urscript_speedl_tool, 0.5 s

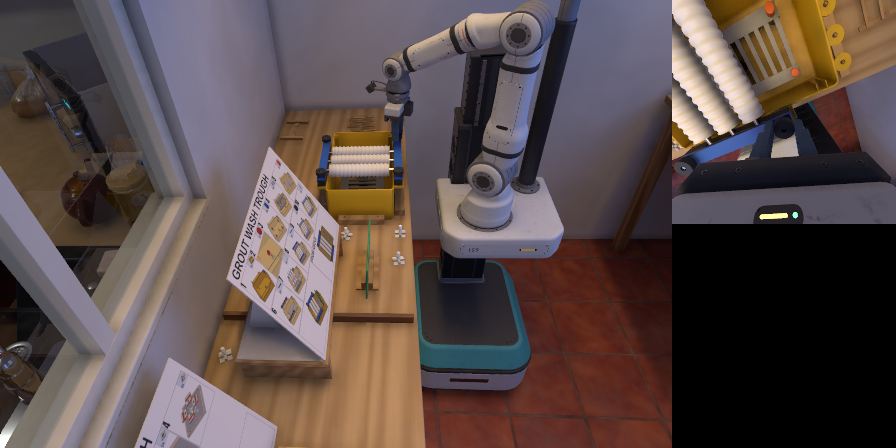R 132 793 1273, 1 100 0, 40 0 91, 29. Base. Camera 964, -5 67 74, 100 8 0

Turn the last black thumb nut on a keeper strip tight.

speedl(in_tool([0.000, 0.000, 0.000, 0.00, -0.01, -0.22]), a=5)
rq_move(154)
set_base([0.000, 0.000, 0.000])
